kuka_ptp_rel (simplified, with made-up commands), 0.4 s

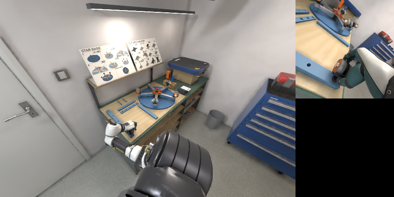R joints 14 16 63 -34 -93 107, 370 -509 82, -9 -24 -97, -34 -91 26, 49, tips 15 14 124, 24 78 125, 7 78 125, -10 40 66, -21 39 60. Torso joints 437. Base. Head -65 38. Camera 28 -83 813, 33 -72 -61, -91 -42 0

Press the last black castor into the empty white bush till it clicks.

PTP_REL {A1 -0.21, A2 0.22, A3 1.36, A4 0.18, A5 -0.93, A6 -0.69}
GRIP(31.6)
SET_thumb({thumb_x 5.7, thumb_y 38.8, thumb_z -24.2})
SET_index({index_x -2.2, index_y -23.9, index_z -8.4})
SET_middle({middle_x -0.6, middle_y -22.7, middle_z -10.8})
SET_ring({ring_x 0.1, ring_y 0.0, ring_z -4.1})
SET_little({little_x 0.7, little_y 1.0, little_z -4.0})
